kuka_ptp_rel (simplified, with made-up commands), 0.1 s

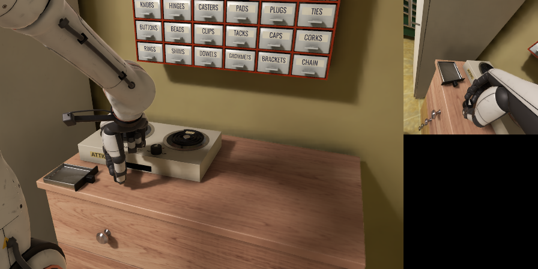R joints -27 -6 134 39 34 -83, 413 288 48, 0 0 -100, 45 89 0, 20, tips 21 46 176, 34 87 178, 8 88 177, -14 58 82, -31 58 74. Torso joints 537. Base. Camera 7 -363 505, 66 61 -43, 68 -74 0

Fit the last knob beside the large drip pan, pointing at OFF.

PTP_REL {A1 -1.18, A2 -0.55, A3 -0.78, A4 -4.80, A5 -1.69, A6 9.47}
GRIP(4.7)
SET_thumb({thumb_x 0.0, thumb_y 2.1, thumb_z -2.1})
SET_index({index_x 0.1, index_y -1.0, index_z -1.0})
SET_middle({middle_x 0.1, middle_y -1.0, middle_z -1.0})
SET_ring({ring_x 0.6, ring_y 1.2, ring_z 0.0})
